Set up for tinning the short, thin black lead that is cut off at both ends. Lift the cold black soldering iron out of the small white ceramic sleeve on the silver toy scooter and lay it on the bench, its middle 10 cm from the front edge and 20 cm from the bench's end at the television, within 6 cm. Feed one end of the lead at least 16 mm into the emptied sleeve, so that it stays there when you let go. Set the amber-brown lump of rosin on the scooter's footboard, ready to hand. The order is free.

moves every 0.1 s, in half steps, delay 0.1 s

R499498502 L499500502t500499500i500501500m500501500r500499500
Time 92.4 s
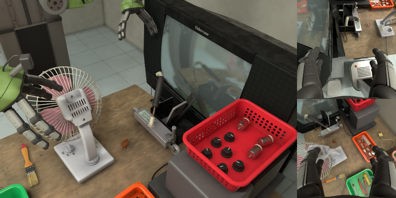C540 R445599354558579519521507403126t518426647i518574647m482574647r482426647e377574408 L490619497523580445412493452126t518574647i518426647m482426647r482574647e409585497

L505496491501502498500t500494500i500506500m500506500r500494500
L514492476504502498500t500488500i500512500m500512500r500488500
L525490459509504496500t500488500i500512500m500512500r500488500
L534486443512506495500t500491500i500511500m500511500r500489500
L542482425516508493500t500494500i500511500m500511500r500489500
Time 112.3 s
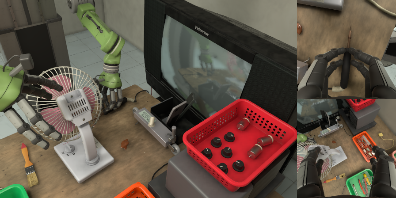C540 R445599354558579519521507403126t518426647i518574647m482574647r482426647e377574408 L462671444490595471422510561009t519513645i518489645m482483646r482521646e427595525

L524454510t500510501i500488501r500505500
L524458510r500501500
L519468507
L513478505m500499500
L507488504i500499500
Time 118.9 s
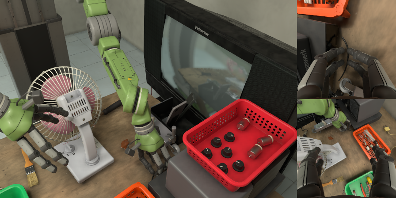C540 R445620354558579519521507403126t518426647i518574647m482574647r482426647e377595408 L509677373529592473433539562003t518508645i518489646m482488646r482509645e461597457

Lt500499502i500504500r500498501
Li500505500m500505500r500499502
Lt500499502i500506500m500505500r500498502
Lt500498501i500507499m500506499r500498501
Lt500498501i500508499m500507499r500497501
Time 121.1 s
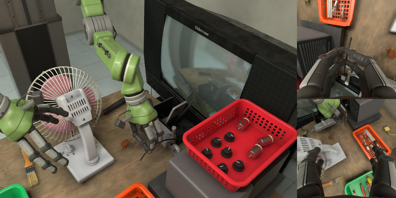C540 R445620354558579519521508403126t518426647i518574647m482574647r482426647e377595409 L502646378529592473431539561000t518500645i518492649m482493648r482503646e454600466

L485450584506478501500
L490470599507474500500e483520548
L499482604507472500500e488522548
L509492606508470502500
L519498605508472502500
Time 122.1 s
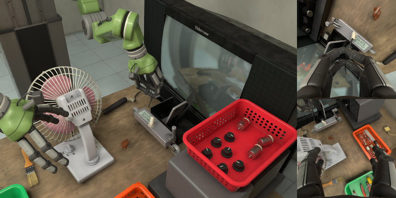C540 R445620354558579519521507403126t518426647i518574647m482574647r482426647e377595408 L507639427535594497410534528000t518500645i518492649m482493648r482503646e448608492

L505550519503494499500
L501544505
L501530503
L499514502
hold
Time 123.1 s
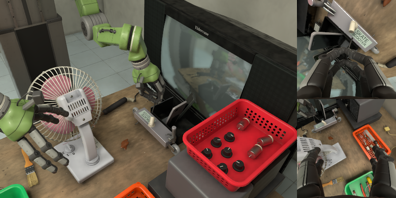C540 R445620354558579519521507403126t518426647i518574647m482574647r482426647e377595408 L508650431535594500409534525000t518500645i518492649m482493648r482503646e446611495

hold
hold
hold
hold
hold
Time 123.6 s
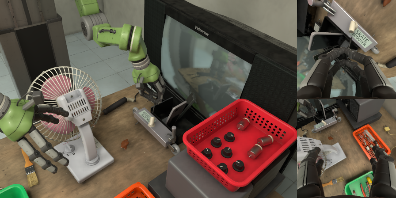C540 R445620354558579519521507403126t518426647i518574647m482574647r482426647e377595408 L508650431535594500409534525000t518500645i518492649m482493648r482503646e446611495

hold
hold
hold
hold
hold
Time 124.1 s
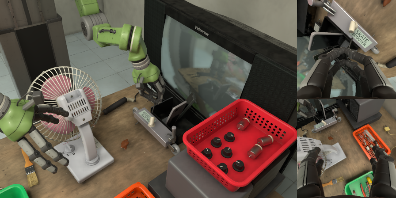C540 R445620354558579519521507403126t518426647i518574647m482574647r482426647e377595408 L508650431535594500409534525000t518500645i518492649m482493648r482503646e446611495

hold
hold
hold
hold
hold
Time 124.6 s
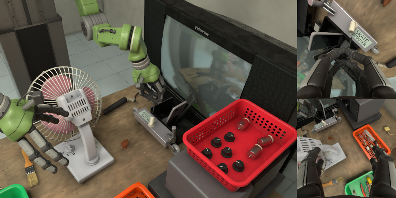C540 R445620354558579519521507403126t518426647i518574647m482574647r482426647e377595408 L508650431535594500409534525000t518500645i518492649m482493648r482503646e446611495

hold
hold
hold
hold
hold
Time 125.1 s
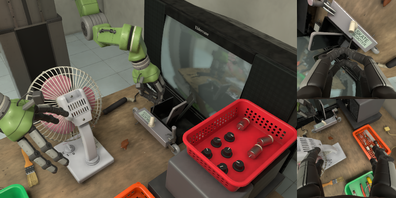C540 R445620354558579519521507403126t518426647i518574647m482574647r482426647e377595408 L508650431535594500409534525000t518500645i518492649m482493648r482503646e446611495

hold
hold
hold
hold
hold
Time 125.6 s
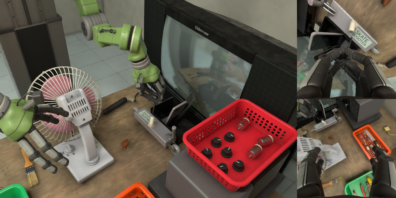C540 R445620354558579519521507403126t518426647i518574647m482574647r482426647e377595408 L508650431535594500409534525000t518500645i518492649m482493648r482503646e446611495

hold
hold
hold
hold
hold
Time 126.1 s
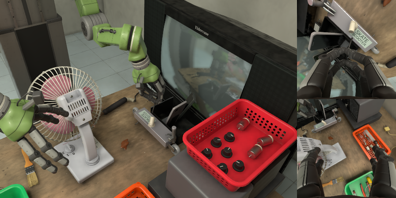C540 R445620354558579519521507403126t518426647i518574647m482574647r482426647e377595408 L508650431535594500409534525000t518500645i518492649m482493648r482503646e446611495

hold
hold
hold
hold
hold
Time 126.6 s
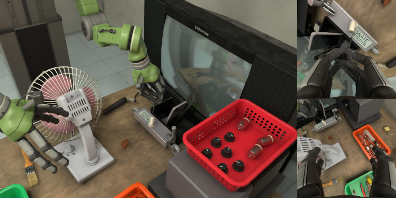C540 R445620354558579519521507403126t518426647i518574647m482574647r482426647e377595408 L508650431535594500409534525000t518500645i518492649m482493648r482503646e446611495

hold
hold
hold
hold
hold
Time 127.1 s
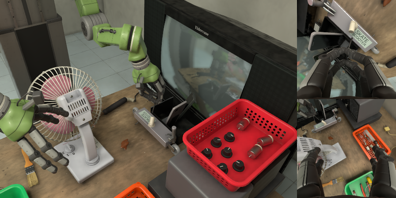C540 R445620354558579519521507403126t518426647i518574647m482574647r482426647e377595408 L508650431535594500409534525000t518500645i518492649m482493648r482503646e446611495

hold
hold
hold
hold
hold
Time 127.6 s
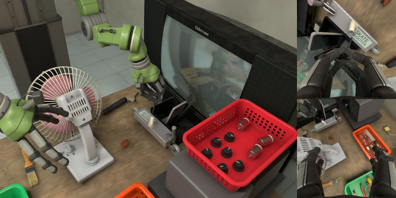C540 R445620354558579519521507403126t518426647i518574647m482574647r482426647e377595408 L508650431535594500409534525000t518500645i518492649m482493648r482503646e446611495

hold
hold
hold
hold
hold
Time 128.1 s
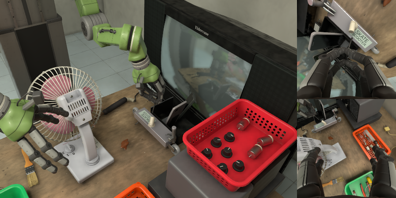C540 R445620354558579519521507403126t518426647i518574647m482574647r482426647e377595408 L508650431535594500409534525000t518500645i518492649m482493648r482503646e446611495

hold
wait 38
L500502493497498498500
L500506484495496497500
L499508483
L498508485
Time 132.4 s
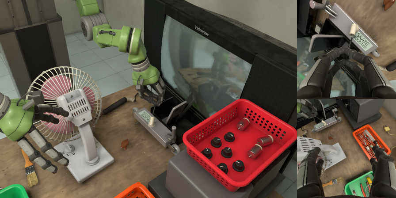C540 R445620354558579519521507403126t518426647i518574647m482574647r482426647e377595408 L508651428536593499409536523000t518500645i518492649m482493648r482503646e447611493

L495510488
L495512488
L495510488
L497510489
L497510489
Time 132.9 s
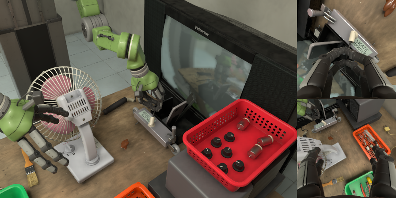C540 R445620354558579519521507403126t518426647i518574647m482574647r482426647e377595408 L508654425536593499409536523000t518500645i518492649m482493648r482503646e447611492

L495508488
L497504493
hold
hold
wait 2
L499500502
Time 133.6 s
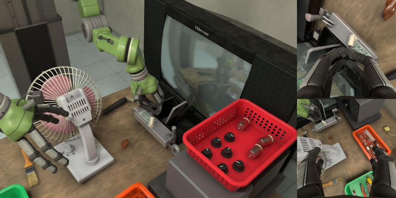C540 R445620354558579519521507403126t518426647i518574647m482574647r482426647e377595408 L507656423536593499409536523000t518500645i518492649m482493648r482503646e448611490

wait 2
Li500544467
L499498502t500480487i500539473m500537474r500467477
Lt500495496i500519488m500518489r500486491
Lt500511501i500499497m500497497r500506499
Lt501514501i500493498m500492498r500512500
Lt501514502m500490499r500513501
Lt500508501m500492501
Lt500502501m500497501r500503501
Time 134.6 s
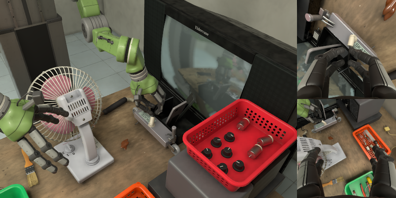C540 R445620354558579519521507403126t518426647i518574647m482574647r482426647e377595408 L507656423536593499409536523014t519516647i518486646m482485646r482515646e448611490

Lt500499500
L499488502
L500474504
L500458500
L497444493
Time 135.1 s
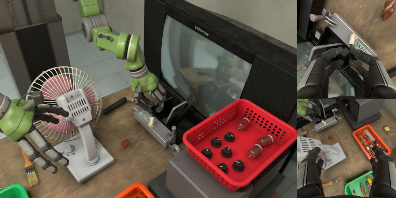C540 R445620354558579519521507403126t518426647i518574647m482574647r482426647e377595408 L507652423536593499409536523014t519515647i518485647m482485647r482515647e448610490

L497438486
L498438485e512482472
L498448487e511486474
L499462490e508488482
L499478495e505492487
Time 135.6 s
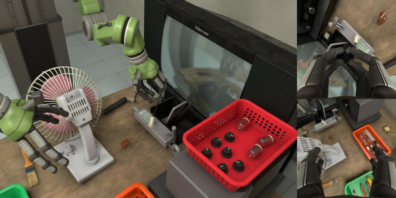C540 R445620354558579519521507403126t518426647i518574647m482574647r482426647e377595408 L507637419536593499410536523014t519515647i518485647m482485647r482515647e450606485

hold
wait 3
Lt500505502i500495502m500495502r500505502
Lt500521505i500479505m500479505r500521505
Lt500538504i500458504m500458504r500542504
Lt500547500i500450499m500450499r500550499
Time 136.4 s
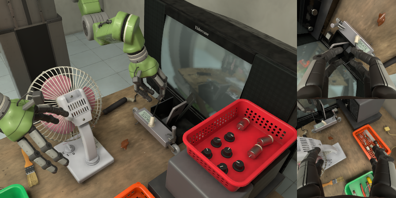C540 R445620354558579519521507403126t518426647i518574647m482574647r482426647e377595408 L507636419536593499409536523026t519521649i518480649m482480649r482521649e450605484

Lt500538496i500459495m500459495r500541495
Lt500523495
Lt500512497
Lt500505498
hold
